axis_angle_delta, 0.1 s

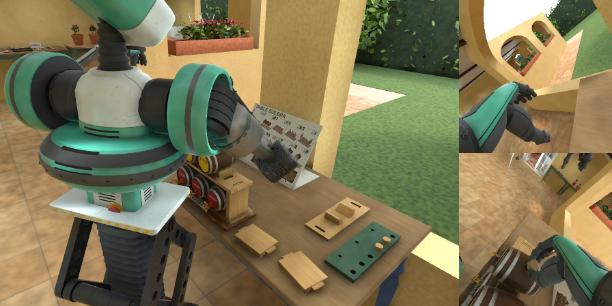R 427 -26 289, 0 0 -100, 56 83 0, 16, tips 15 31 124, 24 61 126, 6 63 125, -10 43 56, -22 42 51. L 601 327 460, 42 14 -90, -90 -5 -43, 81, tips 15 1 125, 21 -95 126, 4 -95 126, -13 -95 122, -27 -95 107. Base. Camera -546 -429 712, 86 25 -44, 29 -96 2

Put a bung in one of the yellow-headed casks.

right position: -0.1 0.1 -0.5; gripper: 0.1; thumb: 0.1 1.0 -0.2; index: -0.1 -0.6 -0.2; middle: 0.1 -0.5 -0.2; ring: 0.0 -0.1 0.0; little: 0.0 0.0 0.0
left position: 0.0 0.0 0.0; gripper: 8.1; thumb: 0.0 0.0 0.0; ring: 0.0 0.0 0.0; little: 0.0 0.0 0.0
base: 0.0 0.0 0.0
